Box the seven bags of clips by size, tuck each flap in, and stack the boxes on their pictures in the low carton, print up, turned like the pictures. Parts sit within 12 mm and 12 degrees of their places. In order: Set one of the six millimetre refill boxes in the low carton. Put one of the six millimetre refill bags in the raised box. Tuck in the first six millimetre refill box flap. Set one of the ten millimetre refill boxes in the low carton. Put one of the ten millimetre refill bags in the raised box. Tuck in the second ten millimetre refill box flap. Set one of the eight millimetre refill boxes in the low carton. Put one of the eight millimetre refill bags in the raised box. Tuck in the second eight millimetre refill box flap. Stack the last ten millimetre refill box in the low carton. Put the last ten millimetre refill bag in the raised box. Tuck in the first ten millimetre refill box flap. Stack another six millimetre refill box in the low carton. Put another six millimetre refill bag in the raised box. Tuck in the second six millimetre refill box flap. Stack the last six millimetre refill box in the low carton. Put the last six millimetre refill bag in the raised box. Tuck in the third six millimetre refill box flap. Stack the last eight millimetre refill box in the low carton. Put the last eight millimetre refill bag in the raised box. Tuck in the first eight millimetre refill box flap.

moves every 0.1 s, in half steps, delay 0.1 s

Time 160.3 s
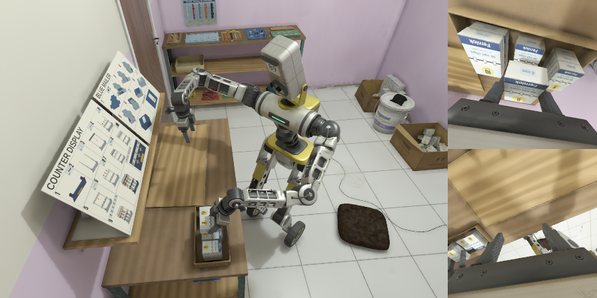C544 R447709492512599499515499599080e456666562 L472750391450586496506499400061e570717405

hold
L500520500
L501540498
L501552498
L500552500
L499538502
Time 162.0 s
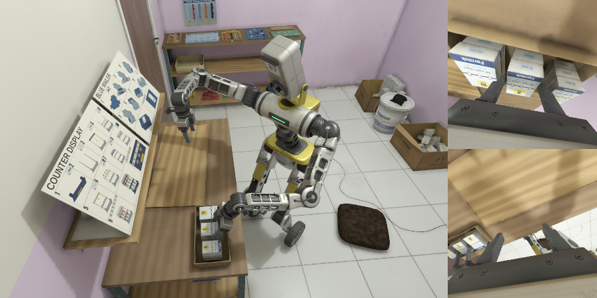C544 R447709492513599499515499599080e456666562 L477756391450586496506499400073e574721405

L535406503
L526412501
L518426503
L512448501
L507466500
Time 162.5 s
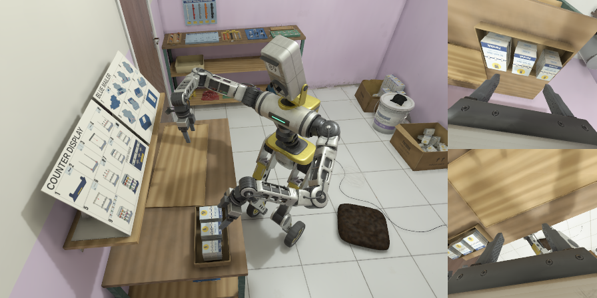C544 R447709492513599499515499599080e456666562 L484733392449586496506499400090e578714400

L503484500
hold
hold
hold
hold
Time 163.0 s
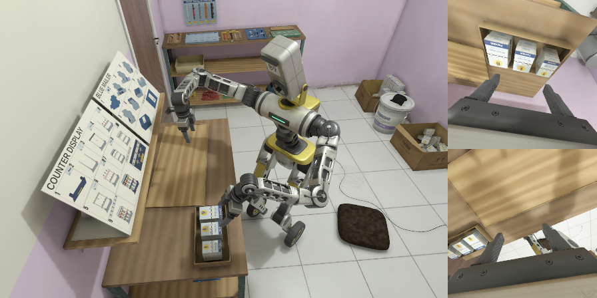C544 R447709492513599499515499599080e456666562 L485730392450586496506499400090e578712399

hold
hold
hold
hold
hold
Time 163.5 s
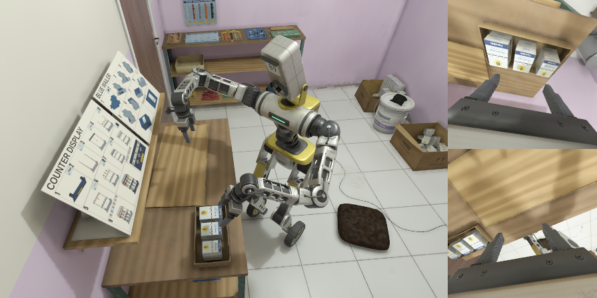C544 R447709492512599499515499599080e456666562 L485730392450586496506499400090e578712399

done
